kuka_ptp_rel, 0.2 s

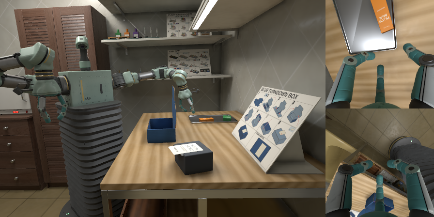R joints 115 63 -95 115 -116 125 49, 404 -328 1050, 0 0 -100, -77 64 0, 40, tips 0 -28 146, 24 14 147, -24 14 147. L joints 117 73 -121 104 -133 105 -31, 447 515 943, 9 27 -96, 88 -47 -6, 59, tips 0 67 147, 20 -10 146, -21 -9 146. Torso joints 327. Base. Camera 1234 -536 1218, -69 70 -20, 71 70 -4

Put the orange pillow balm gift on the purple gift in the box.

R: GRIP(40.1)
L: PTP_REL {A1 -2.00, A2 -1.39, A3 0.70, A4 -8.86, A5 2.41, A6 -7.40, A7 -11.99}
L: GRIP(58.4)
